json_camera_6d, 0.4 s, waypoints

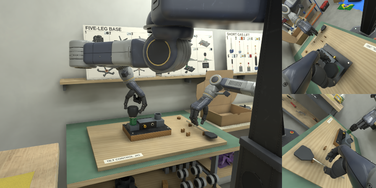R 310 152 1031, 0 98 22, -93 8 -35, 21, tips 15 29 124, 23 65 125, 6 65 125, -10 41 66, -21 39 59. L -39 73 973, -27 94 20, -96 -25 -11, 59, tips 15 -10 125, 24 -84 126, 7 -84 125, -10 -40 65, -21 -39 59. Base. Camera 448, 1 -97 -22
{"right": {"position": [0.310, 0.152, 1.031], "rotation": [0.355, 0.206, -0.912, -0.935, 0.077, -0.347], "gripper": 0.021, "thumb": [0.015, 0.029, 0.124], "index": [0.023, 0.065, 0.125], "middle": [0.006, 0.065, 0.125], "ring": [-0.010, 0.041, 0.066], "little": [-0.021, 0.039, 0.059]}, "left": {"position": [-0.039, 0.073, 0.973], "rotation": [0.055, 0.219, -0.974, -0.961, -0.253, -0.111], "gripper": 0.059, "thumb": [0.015, -0.010, 0.125], "index": [0.024, -0.084, 0.126], "middle": [0.007, -0.084, 0.125], "ring": [-0.010, -0.040, 0.065], "little": [-0.021, -0.039, 0.059]}, "base": [0.000, 0.000, 0.000]}

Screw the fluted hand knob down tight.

{"right": {"position": [0.310, 0.152, 1.031], "rotation": [0.355, 0.206, -0.912, -0.935, 0.077, -0.347], "gripper": 0.021, "thumb": [0.015, 0.028, 0.124], "index": [0.023, 0.064, 0.125], "middle": [0.006, 0.065, 0.125], "ring": [-0.010, 0.041, 0.067], "little": [-0.021, 0.039, 0.059]}, "left": {"position": [-0.040, 0.073, 0.974], "rotation": [0.798, 0.139, -0.587, -0.581, -0.086, -0.810], "gripper": 0.059, "thumb": [0.015, -0.009, 0.125], "index": [0.024, -0.083, 0.126], "middle": [0.007, -0.084, 0.125], "ring": [-0.010, -0.041, 0.065], "little": [-0.021, -0.039, 0.059]}, "base": [0.000, 0.000, 0.000]}
